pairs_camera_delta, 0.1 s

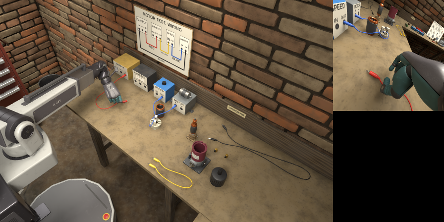R -288 -62 1508, 13 60 79, 50 65 -58, 7, tips 17 29 104, 18 67 105, 7 36 86, -9 31 79, -18 32 70. Base. Camera 1957, 1 -68 -74

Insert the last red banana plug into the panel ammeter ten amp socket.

position x=+7 y=+0 z=+11 rotation rx=+0.0 ry=+1.1 rz=+1.1 grip=+1 thumb thumb_x=-1 thumb_y=-1 thumb_z=+0 index index_x=+0 index_y=+0 index_z=+0 middle middle_x=+0 middle_y=+0 middle_z=+0 ring ring_x=+0 ring_y=+0 ring_z=+0 little little_x=+0 little_y=+1 little_z=+0 | base forward=+0 left=+0 turn_left=+0.0
